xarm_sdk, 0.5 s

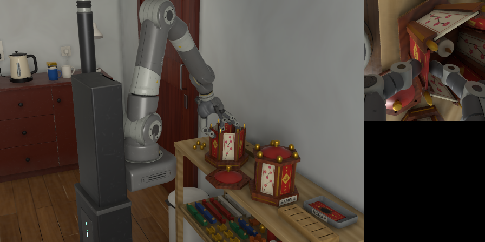R 502 161 151, 29 1 -96, 96 -5 29, 7, tips 0 -16 175, 30 98 176, 0 15 178, -30 95 176. Base. Camera -559 -1283 826, 49 81 -33, 85 -52 0
arm.set_servo_cartesian([501.6, 161.1, 151.5, 163.3, -1.6, 87.5])
arm.set_gripper_position(42)
arm.move_thumb(0.0, -16.1, 174.9)
arm.move_index(30.3, 97.5, 175.5)
arm.move_middle(0.0, 14.6, 178.0)
arm.move_ring(-30.3, 95.0, 176.1)
base.move(0.0, 0.0, 0.0)

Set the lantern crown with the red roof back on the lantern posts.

arm.set_servo_cartesian([496.5, 143.4, 214.9, 164.6, -1.1, 87.0])
arm.set_gripper_position(223)
arm.move_thumb(0.0, -32.5, 176.0)
arm.move_index(30.3, 122.2, 159.6)
arm.move_middle(0.0, 30.6, 177.9)
arm.move_ring(-30.3, 123.6, 157.6)
